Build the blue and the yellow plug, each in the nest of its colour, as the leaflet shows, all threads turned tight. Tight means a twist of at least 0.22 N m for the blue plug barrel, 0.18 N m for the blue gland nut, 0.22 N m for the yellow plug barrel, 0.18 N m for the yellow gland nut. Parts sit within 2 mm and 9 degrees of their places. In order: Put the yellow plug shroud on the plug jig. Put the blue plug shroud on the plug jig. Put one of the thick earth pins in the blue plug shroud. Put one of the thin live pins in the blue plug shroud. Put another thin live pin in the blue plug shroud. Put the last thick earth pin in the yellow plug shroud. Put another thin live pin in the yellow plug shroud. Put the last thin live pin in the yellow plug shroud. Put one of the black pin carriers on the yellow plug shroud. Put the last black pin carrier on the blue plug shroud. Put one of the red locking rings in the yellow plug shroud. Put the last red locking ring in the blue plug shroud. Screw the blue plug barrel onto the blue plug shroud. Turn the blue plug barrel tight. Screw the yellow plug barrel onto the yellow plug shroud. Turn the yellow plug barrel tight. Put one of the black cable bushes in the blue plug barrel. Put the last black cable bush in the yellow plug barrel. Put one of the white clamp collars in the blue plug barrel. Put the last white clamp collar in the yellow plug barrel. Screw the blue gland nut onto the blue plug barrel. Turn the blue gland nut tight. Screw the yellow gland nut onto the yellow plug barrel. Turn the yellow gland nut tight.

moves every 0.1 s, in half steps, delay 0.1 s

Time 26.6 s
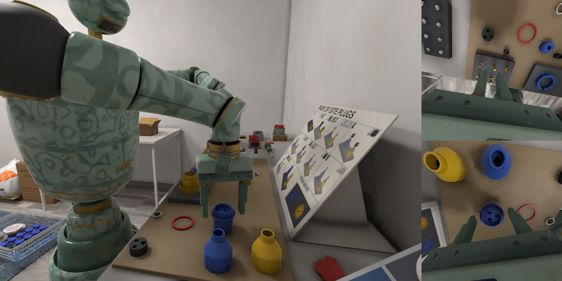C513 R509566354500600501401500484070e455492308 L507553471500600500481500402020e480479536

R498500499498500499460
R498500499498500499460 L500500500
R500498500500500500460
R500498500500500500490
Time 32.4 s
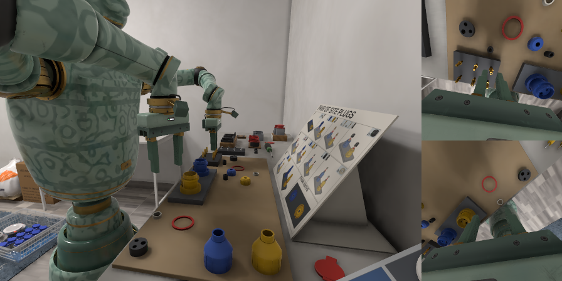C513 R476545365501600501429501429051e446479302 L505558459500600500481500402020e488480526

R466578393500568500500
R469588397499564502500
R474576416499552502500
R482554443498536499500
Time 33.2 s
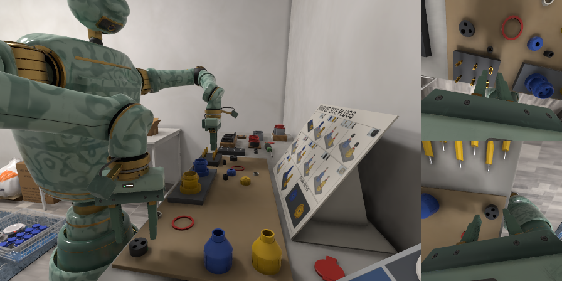C513 R468568337501600501401501484049e417491288 L505558458500600500481500402020e488480526

R499498502
hold
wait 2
L502516501
L501530503
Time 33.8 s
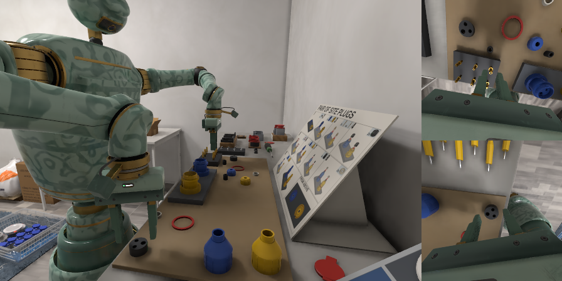C513 R467568337501600500401501484049e417491288 L505558458500600500481500402020e488480526

L501528503
L500514500
L498506499
L500502500500498500480
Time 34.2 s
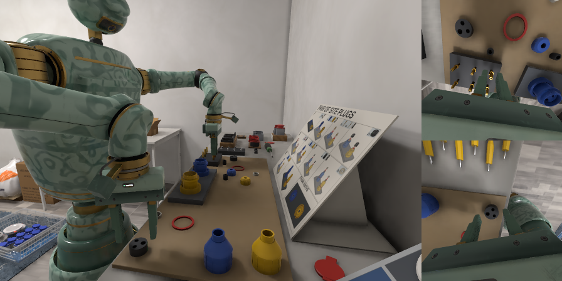C513 R467568337501600500401501484049e417491288 L505563459500600500481500402020e489483525

hold
hold
hold
L499496502
L497480501
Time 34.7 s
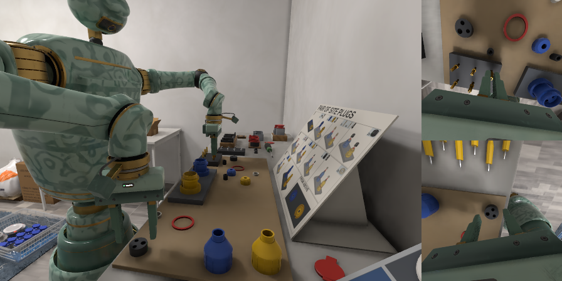C513 R467568337501600500401501484049e417491288 L505564459500600500482500402007e489483525

L498460499
L498430499
L495408493
L488408472
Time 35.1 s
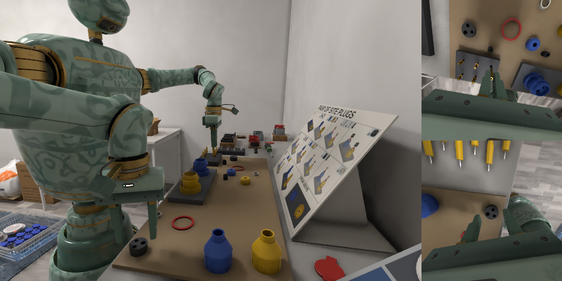C513 R468568337501600500401501484049e417492288 L505552458500600500482500402007e488478526

L478424446
L466454418
L459482398
L456508392
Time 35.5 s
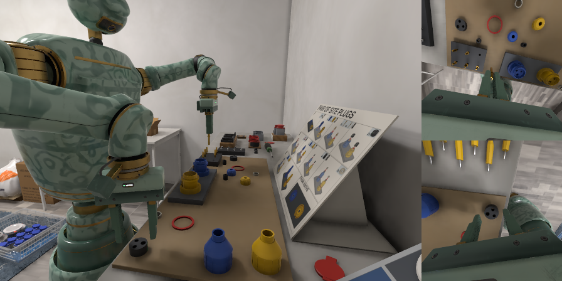C513 R467568337501600500401501484049e417491288 L499539445500600501482501402007e490467518

L458524400
L467534424
L479534451
L488522477
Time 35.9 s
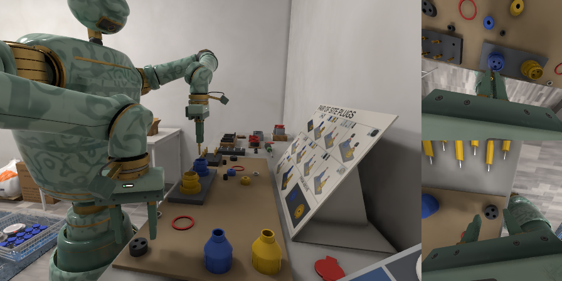C513 R467568337501600500401501484049e417491288 L491544426500600501482501402007e497466496

L497508494
hold
hold
L500506500
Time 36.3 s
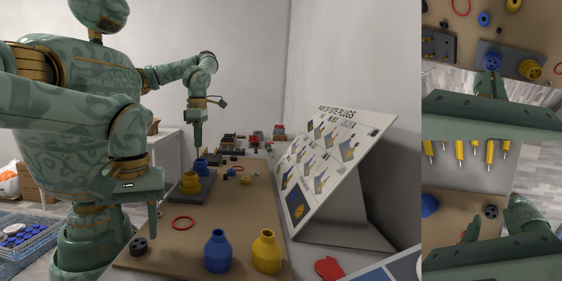C513 R467568337501600500401501484049e417491288 L491546424500600500482500402007e498467493

L499514502
L499518502
L499520502
L500524500
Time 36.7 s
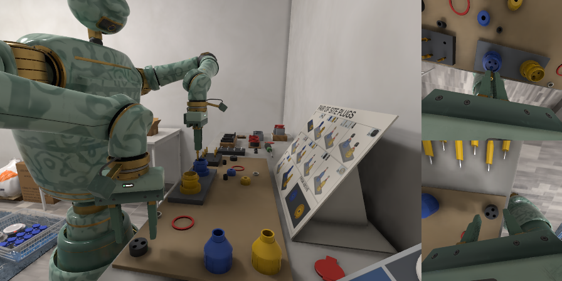C513 R467568337501600500401501484049e417491288 L491550424500600500482500402007e498469493

L500530500
L500528500500502500500
L499524502
L499516502
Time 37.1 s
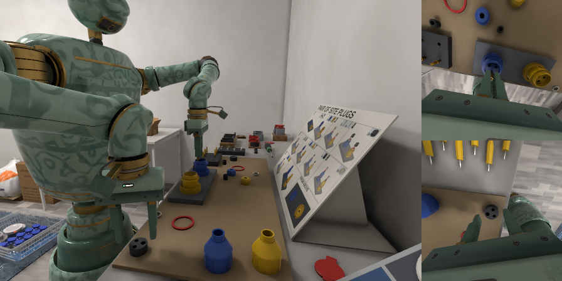C513 R468568337501600500401501484049e417491288 L491556424500600500481500402007e499473492

L500510500
hold
hold
hold
L499500502500500500510
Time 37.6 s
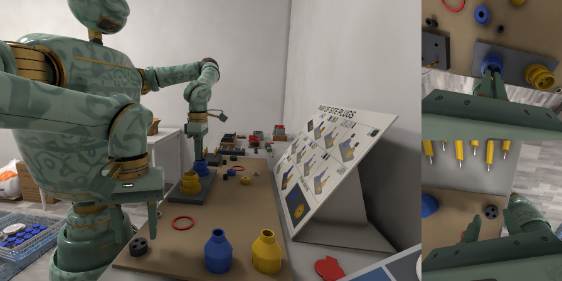C513 R467568337501600500401501484049e417491288 L491558424500600500481500402007e500475491

L499500502500500500508
hold
hold
L497490501
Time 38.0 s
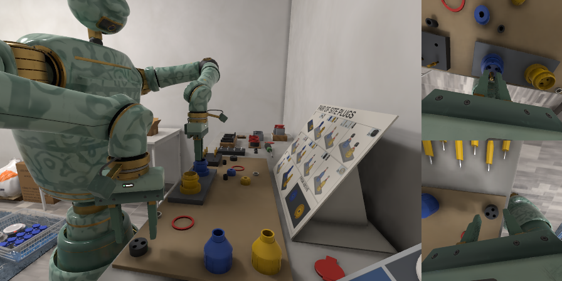C513 R467568337501600500401501484049e417491288 L491558425500600500481500402015e500475492

L499472502
L502454517e492480526
L503446543e485474554
L506458575
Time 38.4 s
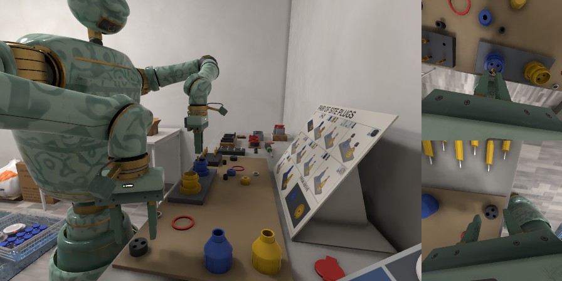C513 R467568337501600500401501484049e417492288 L491551427500600500481500402015e499472494

L507480601
L507512612502500501503
L507542612
L507554594
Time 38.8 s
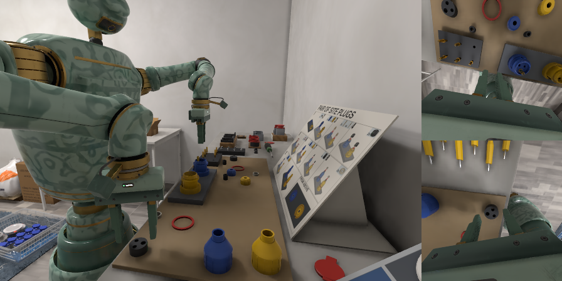C513 R467568337501600500401501484049e417492288 L493549448500600500481500402018e492471515

L504548566
L502532538
L501512514
L501502503
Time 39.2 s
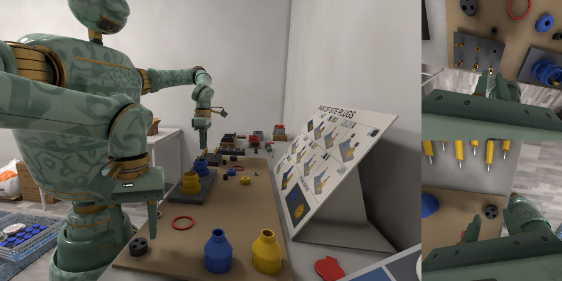C513 R467568337501600500401501484049e417492288 L494558461499600500481500402018e486479529

hold
hold
L498516499498498499500
L498530499
L499528502
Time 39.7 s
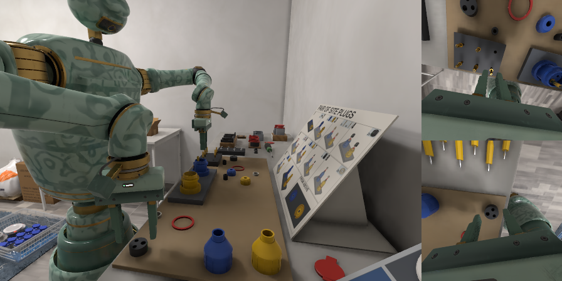C513 R467568337501600500401501484049e417491288 L494559461500600500482500402018e486480529

L499516502
hold
L498500499500500500482
hold
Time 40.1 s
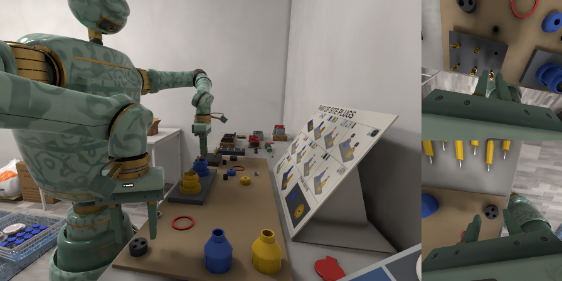C513 R467568337501600500401501484049e417492288 L494564461500600500482500402018e486482529

L500500500
hold
L500496500
L500482500
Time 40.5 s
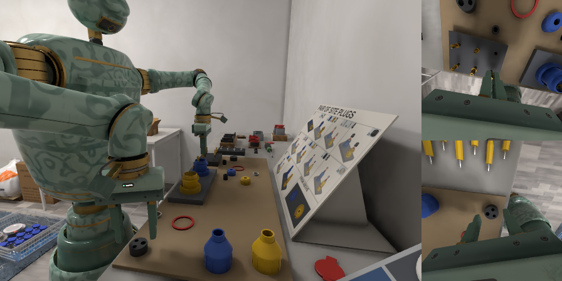C513 R467568337501600500401501484049e417492288 L494564461500600500482500402005e487482529

L500462500
L498434499
L499412495
L499410474
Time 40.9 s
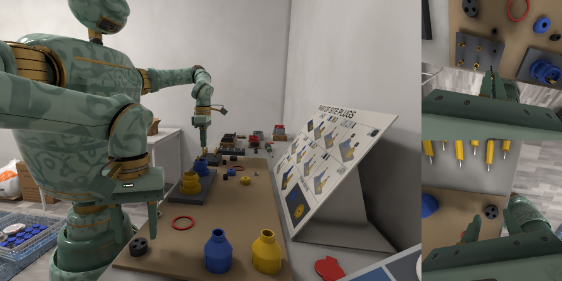C513 R468568337501600500401501484049e417492288 L494553461500600499482499402005e485478530

L499422449
L504450417
L505480395
L502508388
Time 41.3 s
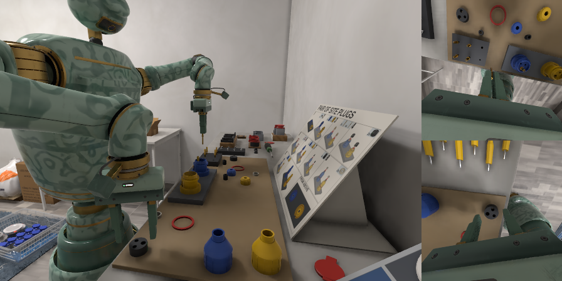C513 R467568337501600500401501484049e417491288 L494539447500600501482500402005e488466520

L500524394
L501534422
L501536450
L499522477
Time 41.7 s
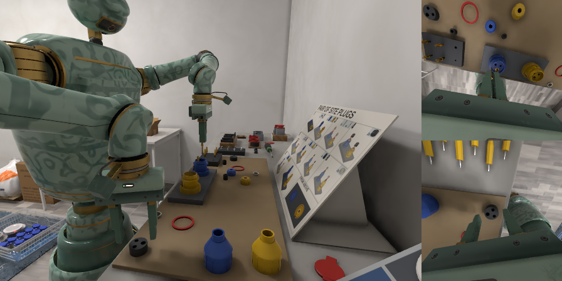C513 R468568337501600500401501484049e417492288 L495544428499600501482501402005e496466498

L499508493
hold
hold
L501506503
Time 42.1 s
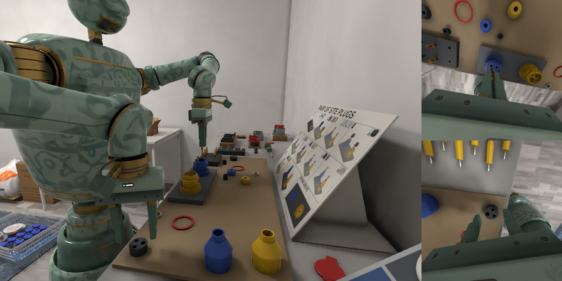C513 R467568337501600500401501484049e417491288 L495546426500600500482500402005e498468495

L501514503
L500518500
L500520500
L500524500
